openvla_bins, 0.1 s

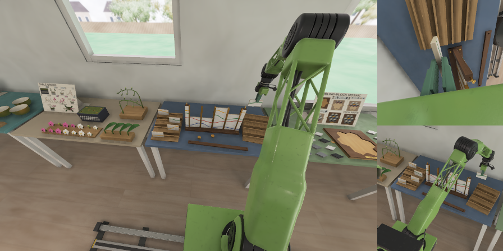R 545 -191 1009, 0 72 69, -12 69 -71, 10. Base. Camera 1588, 0 -72 -70

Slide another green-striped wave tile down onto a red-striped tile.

124 126 117 129 128 128 16 128 128 128
